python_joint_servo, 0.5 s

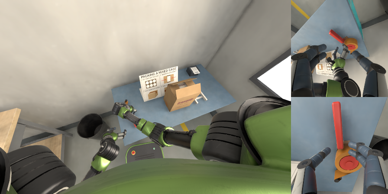R joints -47 18 70 -36 -105 -68, 441 70 91, 0 0 -100, -34 94 0, 44, tips 0 -31 146, 12 30 146, -12 30 146. L joints -41 -48 141 -44 -76 -59, 285 152 221, 46 -32 -83, 48 87 -8, 65, tips 0 42 146, 12 -40 146, -12 -41 147. Torso joints 683. Base. Camera 98 -10 959, 51 -9 -86, -17 -99 0
right.servo_j([-0.815, 0.306, 1.229, -0.636, -1.834, -1.181])
right.gripper.move(0.044)
right.move_thumb(0.000, -0.031, 0.146)
right.move_index(0.012, 0.030, 0.146)
right.move_middle(-0.012, 0.030, 0.146)
left.servo_j([-0.717, -0.836, 2.462, -0.765, -1.318, -1.034])
left.gripper.move(0.065)
left.move_thumb(0.000, 0.042, 0.146)
left.move_index(0.012, -0.040, 0.146)
left.move_middle(-0.012, -0.041, 0.147)
torso.move(0.683)
base.move(0.000, 0.000, 0.000)

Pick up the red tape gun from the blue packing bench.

right.servo_j([-0.813, 0.347, 1.014, -0.620, -1.689, -1.086])
right.gripper.move(0.038)
right.move_thumb(0.000, -0.029, 0.145)
right.move_index(0.012, 0.028, 0.147)
right.move_middle(-0.012, 0.028, 0.147)
left.gripper.move(0.066)
left.move_index(0.012, -0.041, 0.146)
left.move_middle(-0.012, -0.041, 0.146)
